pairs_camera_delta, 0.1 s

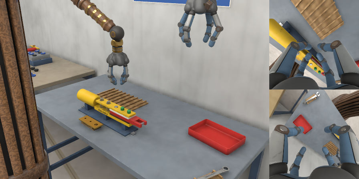R 256 -200 1033, 0 92 38, -71 -27 65, 102, tips 0 -61 179, 60 0 179, 0 61 179, -61 0 179. L -97 -51 1514, 0 92 39, 63 -30 72, 36, tips 0 29 178, 26 0 178, 0 -26 178, -26 0 178. Base. Camera 735, 0 -92 -38

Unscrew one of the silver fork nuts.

R: position x=+0 y=+0 z=+0 rotation rx=+0.0 ry=+0.0 rz=+0.0 grip=+1 thumb thumb_x=+0 thumb_y=+0 thumb_z=+0 index index_x=+0 index_y=+0 index_z=+0 middle middle_x=+0 middle_y=+0 middle_z=+0 ring ring_x=+0 ring_y=+0 ring_z=+0 | L: position x=-7 y=+26 z=-11 rotation rx=+0.1 ry=+23.1 rz=+9.7 grip=-1 thumb thumb_x=+0 thumb_y=+0 thumb_z=+1 index index_x=+0 index_y=+0 index_z=+1 middle middle_x=+0 middle_y=+0 middle_z=+1 ring ring_x=+0 ring_y=+0 ring_z=+1 | base forward=+0 left=+0 turn_left=+0.0
